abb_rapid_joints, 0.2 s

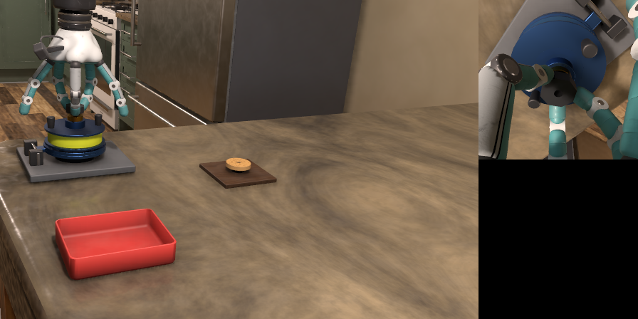R joints -17 30 119 0 31 -43, 494 134 123, 0 0 -100, 50 87 0, 27, tips 0 -21 145, 90 -29 144, 13 18 145, -14 17 146, -90 -29 144. Torso joints 865. Base. Camera -58 -788 421, 71 62 -34, 68 -72 10
MoveAbsJ [-17.0,30.3,118.9,0.1,30.8,-43.0], vmax, fine, tool0;
g_MoveTo 27.2;
Set_thumb [0.0,-20.8,145.0];
Set_index [89.8,-29.3,144.5];
Set_middle [12.8,17.7,145.3];
Set_ring [-13.7,17.3,145.7];
Set_little [-89.9,-29.3,144.5];
Set_torso [864.6];
Set_base [0.0,0.0,0.0];

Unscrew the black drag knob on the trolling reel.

MoveAbsJ [-17.1,30.1,118.8,-0.1,31.1,-67.8], vmax, fine, tool0;
g_MoveTo 12.2;
Set_thumb [0.0,7.9,125.3];
Set_index [89.6,-29.2,144.6];
Set_middle [-2.9,-4.1,128.4];
Set_ring [4.3,-4.4,127.7];
Set_little [-89.6,-29.2,144.6];
